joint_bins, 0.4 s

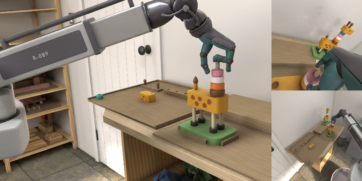R joints 27 106 126 13 -69 -5, 691 -257 232, 6 16 -99, 94 -34 1, 26, tips 15 15 122, 15 79 123, 6 34 83, -8 29 72, -18 31 65. Torso joints 623. Base. Camera 102 -1016 447, 37 89 -27, 91 -40 -6

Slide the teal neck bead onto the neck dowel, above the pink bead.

115 142 119 120 116 139 70 128 129 128 128 128 128 128 129 132 127 129 132 128 129 130 128 128 128 128
